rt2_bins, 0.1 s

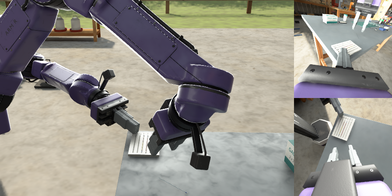R 299 -567 63, 15 57 -81, 96 -27 -1, 36. L 353 -408 22, 7 -97 -23, -100 -7 -1, 0. Camera -102 -956 411, 62 68 -40, 74 -68 -1

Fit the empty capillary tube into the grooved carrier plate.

0 125 120 128 130 128 141 157 128 128 128 128 128 128 255
